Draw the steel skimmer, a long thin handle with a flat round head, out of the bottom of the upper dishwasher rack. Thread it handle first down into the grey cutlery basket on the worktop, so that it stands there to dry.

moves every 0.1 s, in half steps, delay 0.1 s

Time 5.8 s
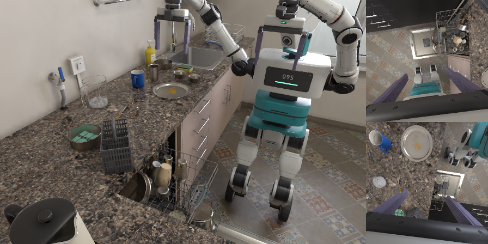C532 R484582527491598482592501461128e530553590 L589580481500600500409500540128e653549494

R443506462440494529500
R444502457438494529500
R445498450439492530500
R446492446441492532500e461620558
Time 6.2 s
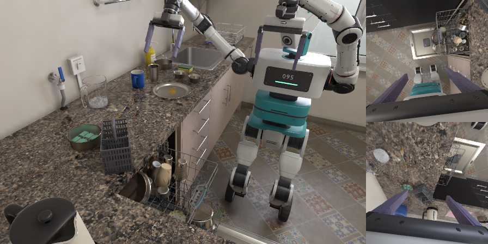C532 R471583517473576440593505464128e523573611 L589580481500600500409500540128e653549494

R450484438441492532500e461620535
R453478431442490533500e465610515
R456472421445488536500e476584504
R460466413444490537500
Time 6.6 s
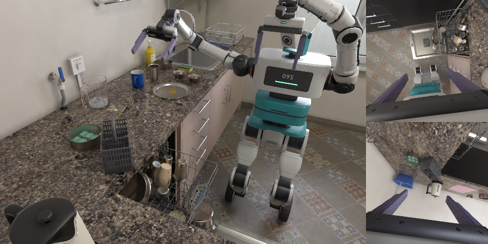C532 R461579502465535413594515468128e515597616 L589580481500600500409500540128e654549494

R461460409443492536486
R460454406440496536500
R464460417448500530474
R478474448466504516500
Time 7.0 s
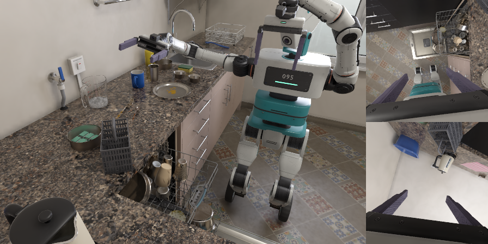C532 R453570481466487407590525464122e508606607 L588580481500600500409500540128e653549494

R486484473481504508500
R488488483486504504500
R488490480486504504500
R489490478486502504500
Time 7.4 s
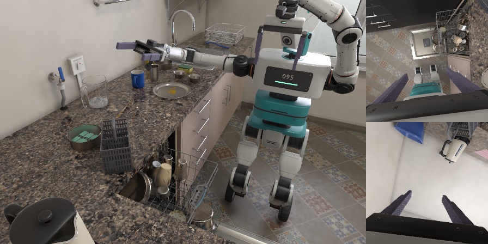C532 R452568476465475410588524460102e506609602 L589580481500600500409500540128e653549494

R500486472486500504500e487530461 Le500500500
R497488475486502504500e487550456
R488494483486504504500e491562451
R487492481483506502488e493572442 Le500500500
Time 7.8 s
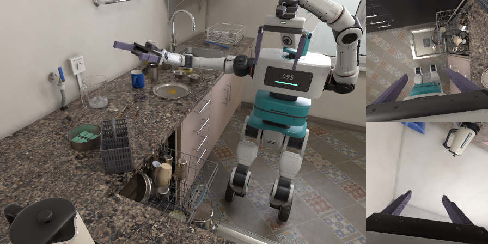C532 R450565470466463413587523456102e503618591 L589580481500600500409500540128e653550495

R491482467477510502500e508632375
R491480457470514502500e515610370
R481482454464518499500
R487472446458518502488
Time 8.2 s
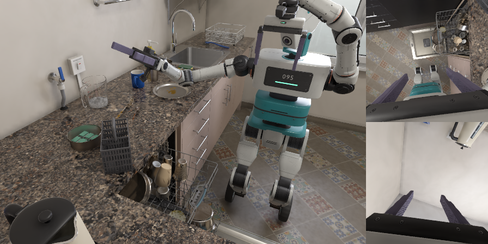C532 R449562465463452421584518449090e503633577 L589580481500600500409500540128e653549494

R498482439458520497500
R503490448467522494500
R500492462469522490500
R505498463470524486489
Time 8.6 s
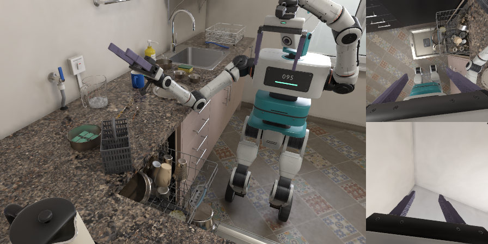C532 R448558452450432446575497434078e523649532 L589580481500600500409500540128e653549494

R510510462474526479500
R513520464474526471500e632450378
R517532470475528464488e634428398
R523552475478530454500e642406411
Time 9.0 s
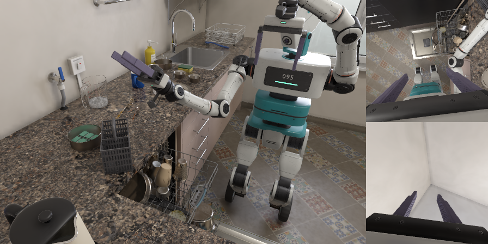C532 R450563445428437472557469424055e551639505 L589580481500600500409500540128e654549494

R529552474486524457500e609418445
R520528485493512477500e542464480
Re496504502
Re480520509
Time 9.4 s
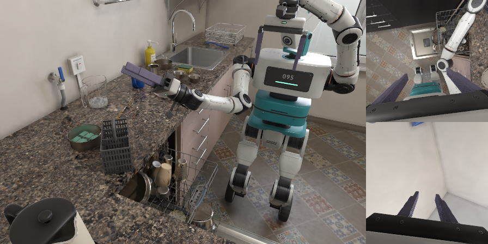C532 R454570442415451484541454421055e565630498 L589580481500600500409500540128e653549494

Re477520510
Re476520511
Re470520512
Re470518512
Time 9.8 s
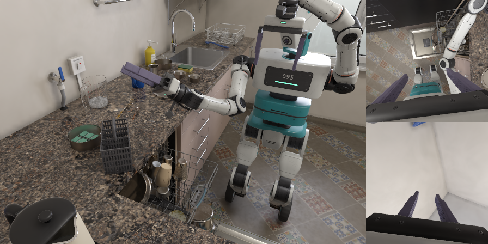C532 R454570442414451485541454421055e559635501 L589580481500600500409500540128e653549494

Re470518514
Re466516516
Re462514518
Re459512518
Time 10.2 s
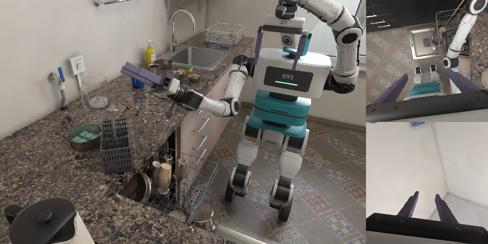C532 R454570442414451485541454421055e554638504 L589580481500600500409500540128e653549494

Re461510520
R505516497499502489488e484502507
R519554492495510462500e536482478
R536586488494516441476
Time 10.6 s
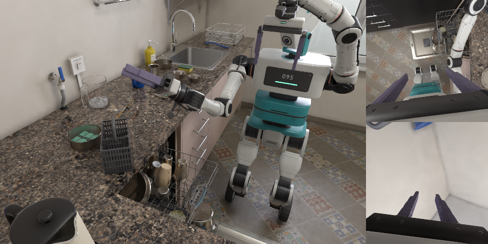C532 R455576441408462488532448421055e550638505 L588580481500600500408500540128e653549494

R546604488497514433500
R545612493500508430473 L500500500
R542618496501502429500e542462480
R545620495503498430500e512472489
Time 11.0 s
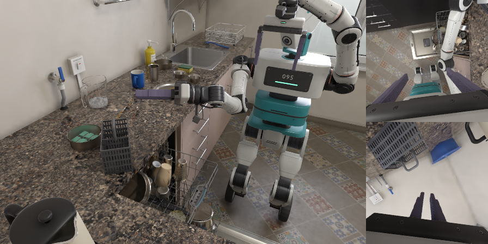C532 R465600439401512495496440420019e564630498 L589580481500600500409500540128e653549494

R542624498503496430500e501478496
R542624498503492430500e495480496
R541622500503490433500e496484499
R542624503502488434500e494486498
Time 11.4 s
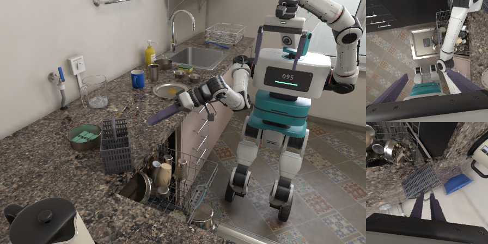C532 R474627439421560491472451418019e564626497 L589580481500600500409500540128e653549494

R546626504500488433500e489490501
R545620505499488438500
R539596506496488448500
R529564506496492463500
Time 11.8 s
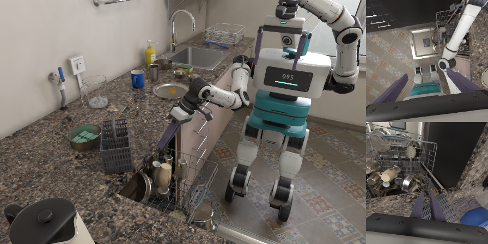C532 R484653440457589484460465415019e562626498 L589580481500600500409500540128e654549494

R513530503500496482500
hold
hold
hold
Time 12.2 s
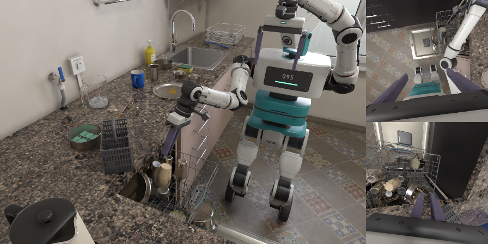C532 R486656440465592483459468414019e560625498 L589580481500600500409500540128e653549494

R500502500 L500502500
R500510500e502512501 L500510500e500512500
R500524500e500526500 L500524500e500526500
R500538500e500538500 L500538500e500536500
R500548500e503546500 L500548500e505540497
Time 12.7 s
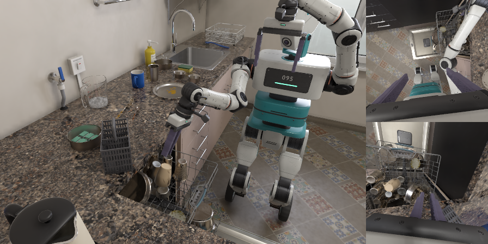C532 R486660440464592483459468414019e560630498 L589584481500600500409500540128e654553494

R500552500e503548500 L500552500e508540493
R500546500e502544501 L500546500e505540497
R500540500e500540500 L500540500e500540500
R500538500e500540500 L500538500e499540502
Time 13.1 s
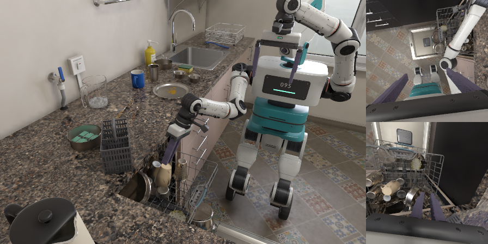C532 R486671440464592483459468414019e561640498 L589595481500600500409500540128e655562493

R500538500e500540500 L500538500e499540502
R500538500e500540500 L500538500e499540502
R500538500e500540500 L500538500e500540500
R500538500e500538500 L500538500e500540500
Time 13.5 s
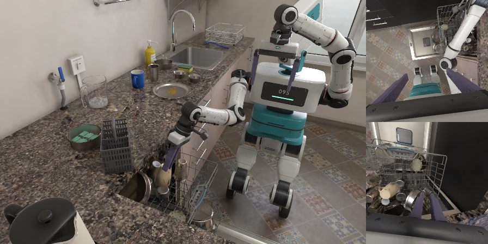C532 R486680440464592483459468414019e561649498 L589604481500600500409500540128e655571493

R500540500e500540500 L500540500e500540500
R500538500e500538500 L500538500e499540502
R500528500e498532499 L500528500e492542507
R500514500e498520499 L500514500e492528507
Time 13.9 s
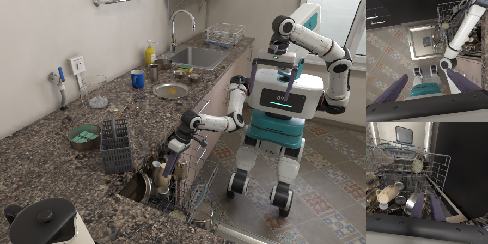C532 R486688440464592483459468414019e561657498 L589612481500600500409500540128e654580494

Le496510502
hold
hold
hold
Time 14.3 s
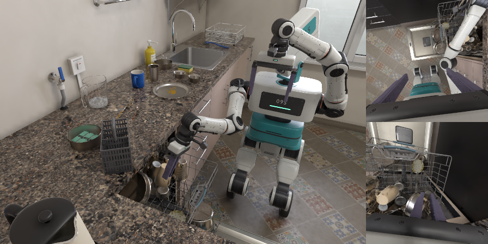C532 R486689440464592483459468414019e560658498 L589613481500600500409500540128e653582494

R499504502
R492524504499502502500
R482548509500502503500
R474572513502502504500
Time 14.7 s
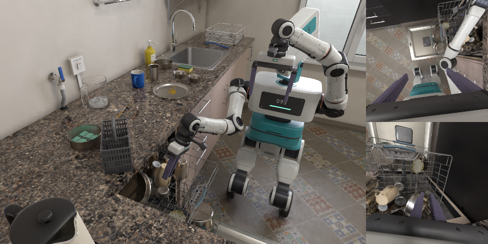C532 R485693441464592483459468415019e560661499 L589613481500600500409500540128e653582494

R467584515502504507500
R467588515502504507500
R469586516502502507500
R472582516
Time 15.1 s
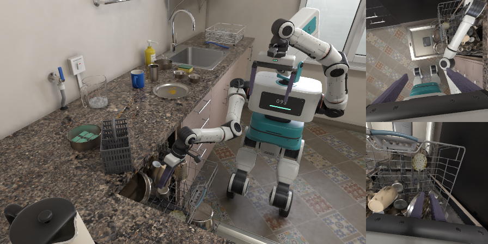C532 R478711444459590486458468415019e560672502 L589613481500600500409500540128e653582494

R475578515500500503500
R476572514
R477568512
R481556510
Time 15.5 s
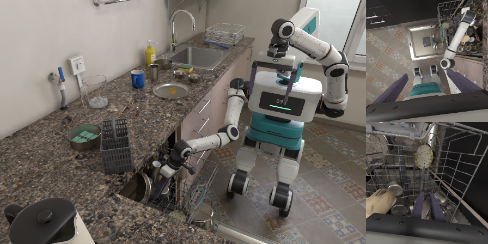C532 R472728448458590486459467415019e557678506 L589613481500600500409500540128e653582494

R487544510
R493522505
hold
R500500500
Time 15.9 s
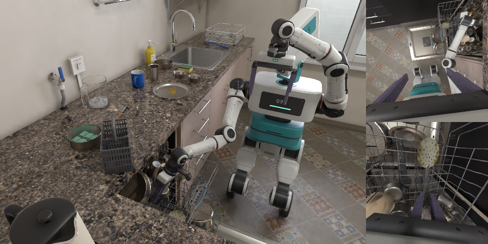C532 R470735449458589486459467415019e556680507 L589613481500600500409500540128e653582494

hold
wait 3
R494512501
R489526501
R485536503
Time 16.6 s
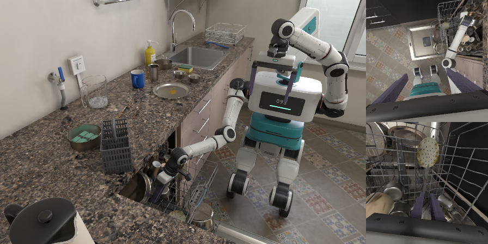C532 R469737449458589486459467415019e554680508 L589613481500600500409500540128e653582494

R482542503
R483542502
R486538501
R487532500
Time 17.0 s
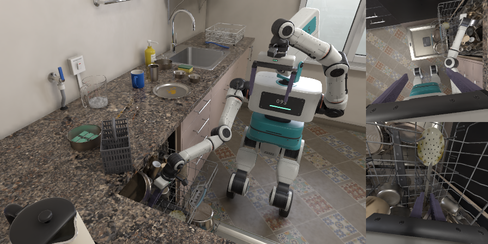C532 R466746450458590486459467415019e549680510 L589613481500600500409500540128e653582494

R491528498
R494520498
R497514497
hold
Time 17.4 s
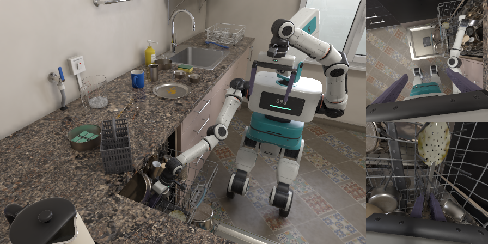C532 R464752450458590486459467415019e544679512 L589613481500600500409500540128e653582494

hold
hold
R500502500500500500497
hold
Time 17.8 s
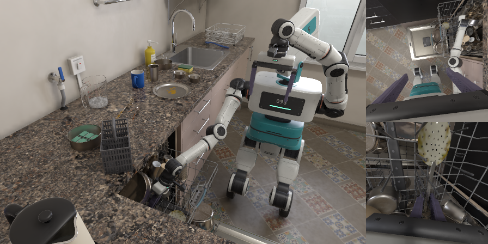C532 R464752450458589486459467415019e544679512 L589613481500600500409500540128e653582494

R500500500
hold
hold
R500500500500500500497
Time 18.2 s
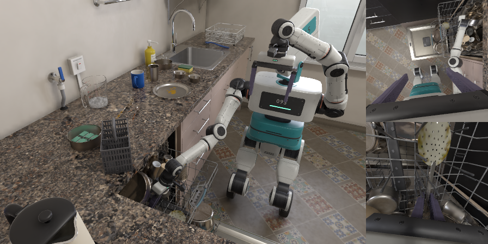C532 R464752450458589486459467415016e544679512 L589613481500600500409500540128e653582494

hold
R500500500500500500497
hold
R502500501500500500497
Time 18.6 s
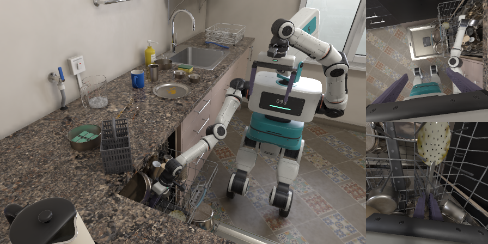C532 R464752450457589486459467415011e544679512 L589613481500600500409500540128e653582494

hold
hold
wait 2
R502494501502500501500
R500460503507500513500
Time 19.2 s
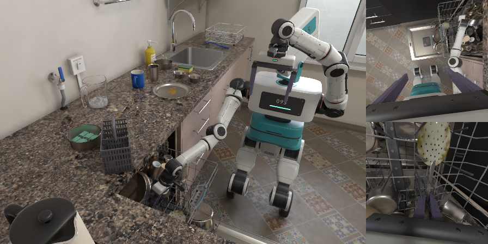C532 R464752450457589486459467415010e545679512 L589613481500600500409500540128e653582494

R500428503511500524500
R500444503509502518500
R499478502504502508500
R499496502502500501497
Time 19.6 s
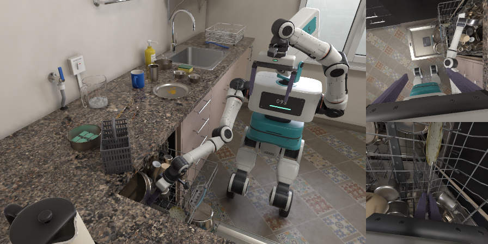C532 R463742450446584491462467414007e552681509 L589613481500600500409500540128e653582494

hold
hold
R502502501500500500500
hold
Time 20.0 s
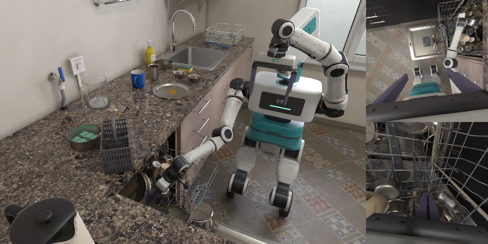C532 R463741450446584491463467413003e552681509 L589613481500600500409500540128e653582494

hold
hold
R500502500e488506508
Re483512515
Re484510513
